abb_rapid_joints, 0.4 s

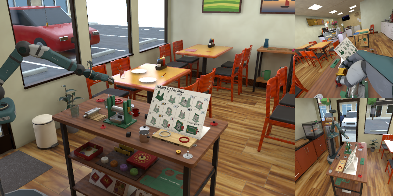R joints 13 34 90 -5 68, 790 -128 309, 70 41 -58, 49 -87 -2, 21, tips 15 28 124, 24 64 125, 6 65 125. Torso joints 691. Base. Camera 163 -1860 878, 44 82 -36, 88 -48 -2
MoveAbsJ [12.8,33.5,90.1,-5.1,67.7], vmax, fine, tool0;
g_MoveTo 21.0;
Set_thumb [14.9,28.5,123.8];
Set_index [23.9,64.3,125.3];
Set_middle [6.0,64.7,124.7];
Set_torso [690.7];
Set_base [0.0,0.0,0.0];

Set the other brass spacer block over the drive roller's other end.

MoveAbsJ [12.3,36.9,93.7,-12.2,68.4], vmax, fine, tool0;
g_MoveTo 6.1;
Set_thumb [17.2,49.4,116.8];
Set_index [21.8,52.6,121.2];
Set_middle [5.6,54.2,120.7];
Set_base [0.2,0.0,0.0];
